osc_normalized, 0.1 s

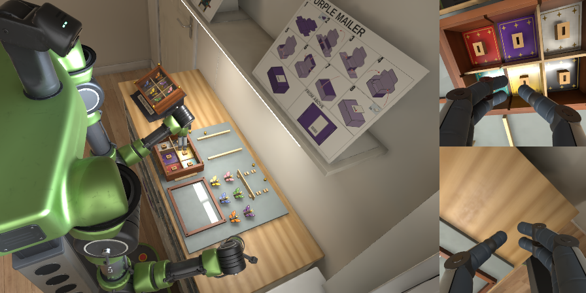R 413 -256 909, 1 0 -100, -70 -71 -1, 14, tips 0 -16 146, 12 15 147, -12 15 147. L 447 329 907, -3 -12 -99, 27 95 -13, 14, tips 0 16 146, 12 -15 146, -12 -15 146. Base. Camera 108 -543 1982, 36 56 -75, 90 -42 11

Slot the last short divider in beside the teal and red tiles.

[0.000, 0.000, 0.000, 0.000, 0.000, 0.000, 0.78, 0.000, 0.000, 0.000, 0.000, 0.000, 0.000, 0.000, 0.000, 0.000, 0.118, -0.125, 0.009, -0.004, 0.002, -0.167, 0.79, 0.000, 0.000, 0.000, 0.000, 0.000, 0.000, 0.000, 0.000, 0.000, 0.000, 0.000, 0.000]
